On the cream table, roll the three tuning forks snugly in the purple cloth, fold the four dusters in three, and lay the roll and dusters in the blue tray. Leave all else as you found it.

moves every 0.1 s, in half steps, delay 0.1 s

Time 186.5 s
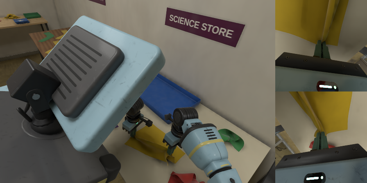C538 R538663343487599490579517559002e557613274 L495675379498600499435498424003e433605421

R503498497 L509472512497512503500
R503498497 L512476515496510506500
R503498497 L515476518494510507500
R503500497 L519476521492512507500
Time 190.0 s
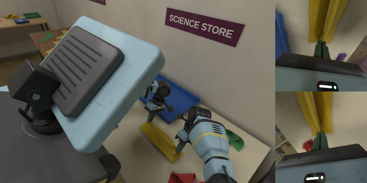C538 R551672351471594481577535554002e552617287 L518673399472594480423466447003e458610401

R512524508497500503500 L512522510498500505500
R508520505497500503500 L508518505
R508516503 L506514504499500503500
R503510501 L503508503
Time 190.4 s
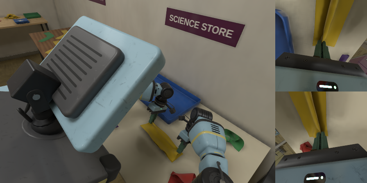C538 R553677353469593479576538553002e549619291 L520677400469592478424462447003e463613394

R500504500
hold
hold
hold
R503500501 L503500501501500497500
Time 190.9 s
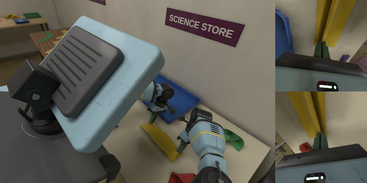C538 R553677353469593479576537553002e549619291 L520677400469593478424462447003e464613393

R505500502501500497500 L503500503504500494500
R506502504 L504500505505500492500
R505502502501500497500 L506500504505502492500
R503502503501500497500 L506500504503500492500
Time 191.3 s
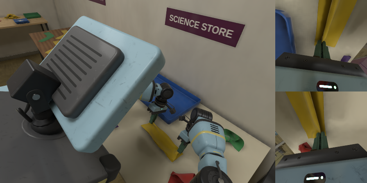C538 R554677354470593479577536553002e549619291 L521677401473594481422467446003e461612397

R503500503501500497500 L505500502504500494500
R503500501
hold
hold
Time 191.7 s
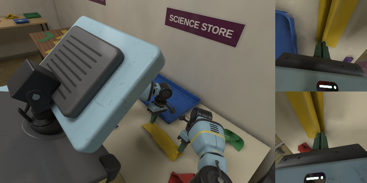C538 R554677354472594480577535553002e549619291 L522677401476596484421471446003e460612399

hold
R500500500500500500520 L498500501500500500519
hold
L500500500
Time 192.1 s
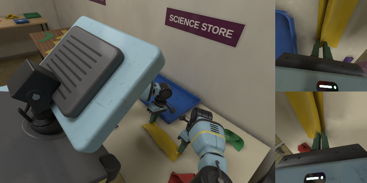C538 R555677354472594480577535553019e549619291 L522677401476596484421471446022e460612399

hold
hold
hold
R503486503504500494500 L503486503502500495500
R508470505508500488504 L504472505507500491504
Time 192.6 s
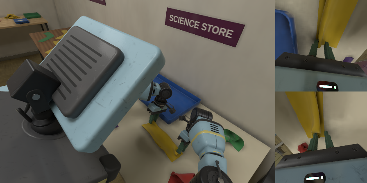C538 R555677354472594480577534553022e550618291 L522677401477596484421472446022e459611400

R508460505511500483500 L503462507508500488500e472466532
R507458502513500482504 L500462504508500486506e469462536
R504458494514502486500e523474459 L491460505505498485500e456468542
R500460483515506490500 L481462501501496485500
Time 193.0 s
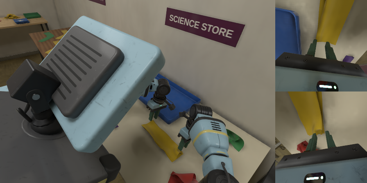C538 R556669355484598489581520556028e554613284 L522669403486599490419483444028e452604408

R496462472515506490500 L468462500498496484500
R492462462514506491504 L460462496497496482504
R492462456514506491500 L454464496497496482500
R492466456512506493500 L454466496499496485500
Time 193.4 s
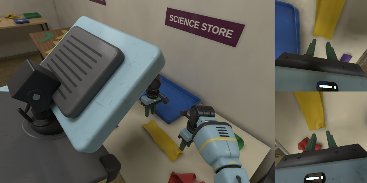C538 R555660348491600500584507553032e559610270 L515661402499599489419493442032e437600419

R491474461510504494500 L458472497498498488500
R492482469507502497500 L466480496498500490500
R495490481504502499500 L480490497499500496500
R498498494500500500503 L493498498498500501503
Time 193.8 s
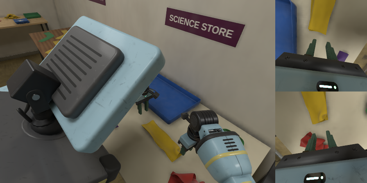C538 R554655340496600508586500551032e560609260 L507655402509599489420501440032e427599424

hold
L502502499500500500500
L500500500
R499500498
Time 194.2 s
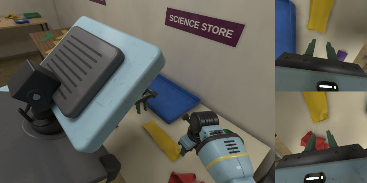C538 R553655340496600507586500551035e560609260 L507655402508599489420500440035e427599424

hold
hold
hold
R490500485500498500497
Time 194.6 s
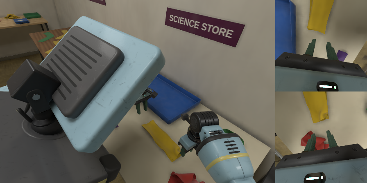C538 R553655340496600507586500551035e560609260 L507655402508599489420500440035e427599424

R480502469499496498496
R473502457497494499500e502492467
R469504452497492499500 Le502494499
R467504448497492499500
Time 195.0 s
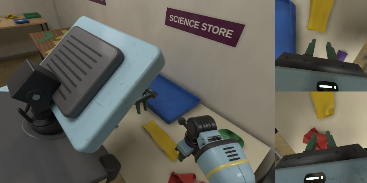C538 R548656332497600506584499555031e561608253 L507655402508599489420500440035e427598424

R467506446496492500497
R469506448496492500500
R471508451497492499500
R475512456497494499500
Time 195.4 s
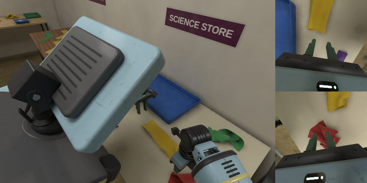C538 R541657321498600504580499560028e560609244 L507655402508599489420500440035e427598424

R478516459497494499500
R482526460496494500500
R483536462497494499500
R484542463497496499500
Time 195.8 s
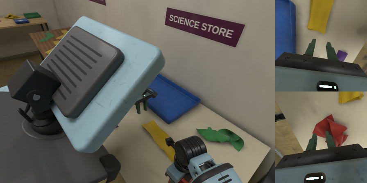C538 R537664311499600502577499564028e559611237 L507655402508599489420500440035e427598424

R487544466497496499500
R492538473
R493530481499498498500
R496518489
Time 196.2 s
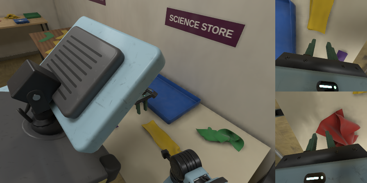C538 R535671306500600501576499565028e558614232 L507655402508599489420500440035e427598424

hold
hold
hold
R500508500
R502518499
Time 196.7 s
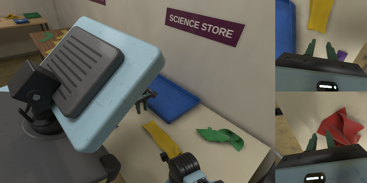C538 R535672306500600501576499565028e557615232 L507655402508599489420500440035e427598424

R501524497e499500498
R501526497e499500498
R502522499e498508501
R502520499
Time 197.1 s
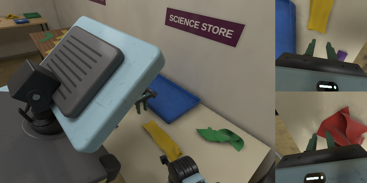C538 R535677305500600500576500565028e557616232 L507655402508599489420500440035e427598424

hold
hold
R500500500
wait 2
R500502500
R500504500
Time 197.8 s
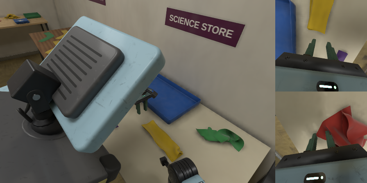C538 R535679305500600501576499565028e557617232 L507655402508599489420500440035e427598424

R500506500
R500506500500500500497
R500506500
R500506500
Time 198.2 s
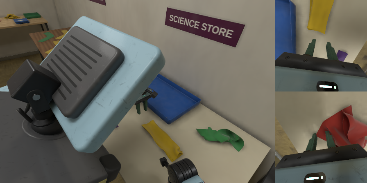C538 R535680305500600501576499565028e557617232 L507655402508599489420500440035e427598424

R500506500498500501509
R500508500498500501505
R500506500
R501506502500500500504
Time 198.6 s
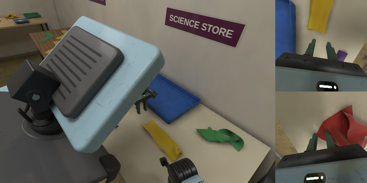C538 R535680305500600500576500565024e557617232 L507655402508599489420500440035e427598424

R501506502500500500506
R503504501501500502505
hold
R503506501500500500496
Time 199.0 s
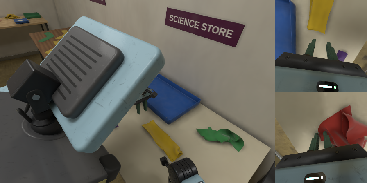C538 R535680306500600500576500565015e557617232 L507655402508599489420500440035e427598424

hold
R503506501500500500497
R503506503
R503504503500500500497
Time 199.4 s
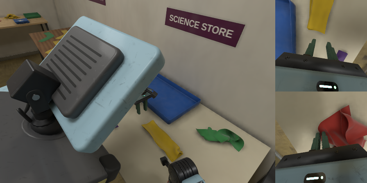C538 R536680306500600500576500565007e557617233 L507655402508599489420500440035e427598424

hold
R503506501500500500497
R504506500
hold
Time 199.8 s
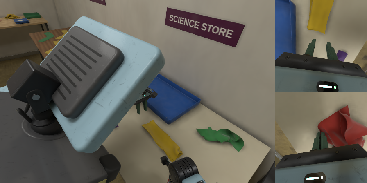C538 R536680306500600500576500565002e557617233 L507655402508599489420500440035e427598424

R503506501500500500504
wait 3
R502504499
hold
hold
R503486501 L498498501
R506468504 L493494503500500500504
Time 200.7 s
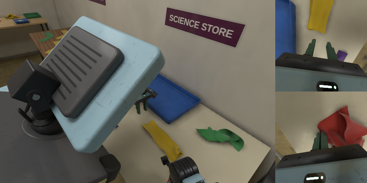C538 R537679307500600500576500565002e557617233 L506655402508599489420500440035e427598424

R507450506 L488490502
R507440508 L485490501
R507436508 L485490501
R508434510501500502500 L485488501497500499500
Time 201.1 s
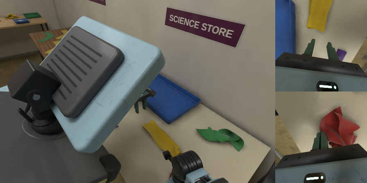C538 R538668308500600501576499565002e558613234 L504653402508599489420500440039e424597425

R510432509503500503500 L482486503494498496500
R510430509504500505500 L480484503488498492500
R511426511507500506500e502466499 L479484502482498487500
R511424513509500507500 L479484502479496484500
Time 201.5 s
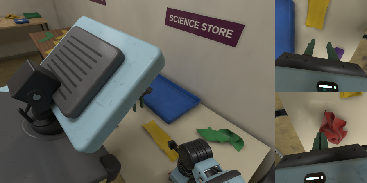C538 R540653310498600503576500565002e559606234 L500650403513598483420500440039e416598428

R511422513510500509500 L477482500476496483500
R511422511511498511500 L477480500475496480500e436514512
R509422512511498511500 L478482498472496478500e431516509
R506422510512500510500 L478484498472496478500
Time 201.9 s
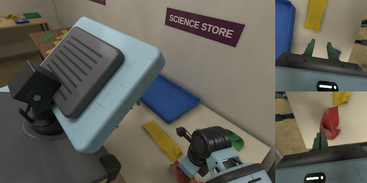C538 R542636312491599511576500565002e559601233 L495646403527590467422500437039e402601431

R504426509512500510500 L479484495472496478500
R503428507511500511500 L482484492472496478500
R498428507511500511500 L484484487473496480500
R495428508511500511500e500474504 L483486483475498480500
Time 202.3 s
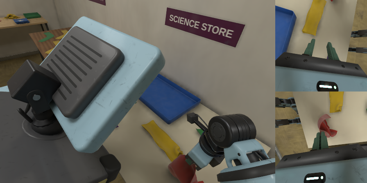C538 R543620314483597520576500565002e558597234 L491643401542577451424500435039e390607431

R490428512512500510500 L483486479474500478500
R485426517512500510500 L484486474472500477500
R482430520512500510500 L486488473472500477500
R480432525512500510500 L487488473474500478500
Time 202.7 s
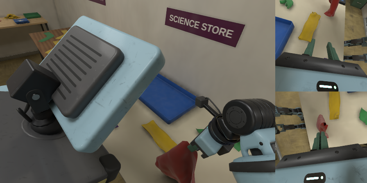C538 R540604317476593528576500565002e559592236 L487640396553558438424500434039e380612429

R478438526511500511500 L487490471475500480500
R476446526508500510500 L489494472475500480500
R475454529507500506500 L493496471478500483500e480518493
R474460532506500504500e499474530 L496498472481500484500e487514494
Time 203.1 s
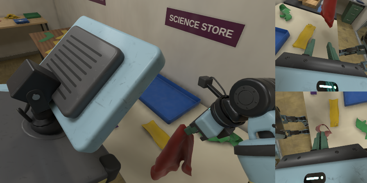C538 R536592323470589535576500565002e559588243 L485638390561537430424500435039e375617427

R471464535 L499500468483500485500
R467468536503500503500 L503502464484500487500
R471476535 L506500466488500490500
R477484528503500501500 L505498474490500491500
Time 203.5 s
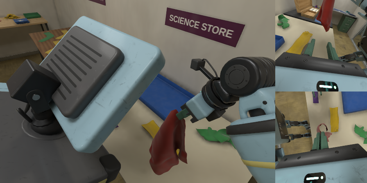C538 R529584330468587537576500566002e558583251 L485638383564522426424500435039e374621426

R487492516 L503500486
hold
hold
hold
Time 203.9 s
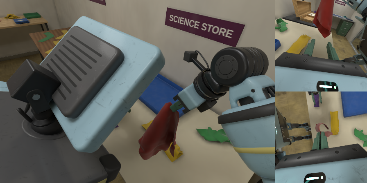C538 R527583333467587538576500565002e558582253 L486638380564518426424500435039e374623426

R500500500
hold
hold
hold
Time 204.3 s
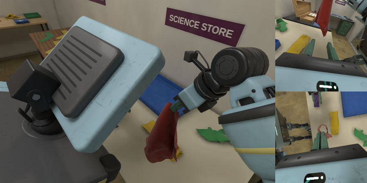C538 R527583333467587538576500565002e558582253 L486638381564518426424500435039e374623426

hold
hold
hold
hold
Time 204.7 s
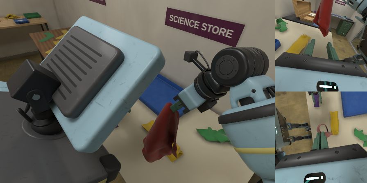C538 R527583333467587538576500565002e558582253 L486638381564518425424500435039e374623426

hold
hold
hold
hold
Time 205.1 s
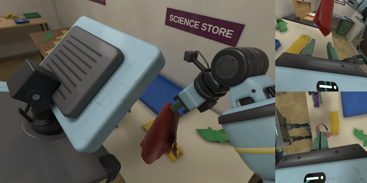C538 R527583333467587538576500565002e558582253 L486638381564518425424500435039e374623426

hold
hold
hold
hold
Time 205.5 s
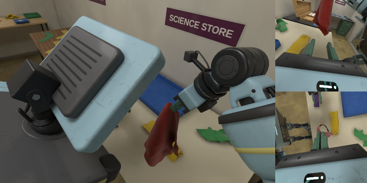C538 R527583333467587538576500565002e558582253 L486638381564518425424500435039e374623426

hold
hold
hold
hold
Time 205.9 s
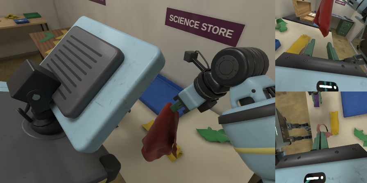C538 R527583333467587538576500565002e558582253 L486638381564518425424500435039e374623426

hold
hold
hold
hold
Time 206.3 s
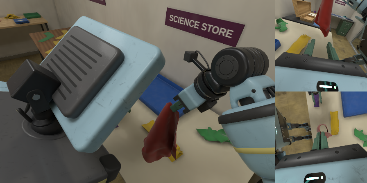C538 R527583333467587538576500565002e558582253 L486638381564518425424500435039e374623426

hold
hold
hold
hold
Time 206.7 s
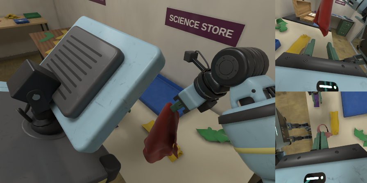C538 R527583333467587538576500565002e558582253 L486638381564518425424500435039e374623426

hold
hold
hold
hold
